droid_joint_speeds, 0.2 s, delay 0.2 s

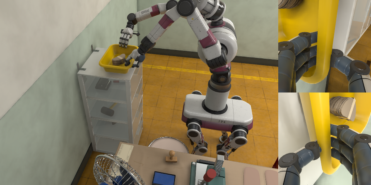R joints 121 16 38 48 15 -60 -98, 768 -77 966, 12 79 -60, 0 60 80, 0, tips 0 -5 143, 23 9 146, 0 12 146, -23 14 146. L joints 162 -13 1 112 -100 9 113, 654 162 955, 54 -8 -84, -84 0 -54, 0, tips 0 4 142, 23 -11 146, 0 -12 144, -23 -15 145. Torso joints 140. Camera 256 1546 1882, 19 -75 -63, -97 -23 -2

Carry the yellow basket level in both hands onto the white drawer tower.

[-0.02, -0.03, 0.00, -0.05, 0.00, -0.02, 0.01, 1.00, 0.000, 0.000, 0.000, 0.000, 0.000, 0.000, 0.000, 0.000, 0.000, 0.000, 0.000, 0.000, -0.03, 0.05, 0.01, -0.01, 0.01, -0.03, -0.04, 1.00, 0.000, 0.006, 0.006, 0.000, 0.000, 0.000, 0.000, 0.000, 0.000, 0.000, 0.000, 0.000, 0.000]
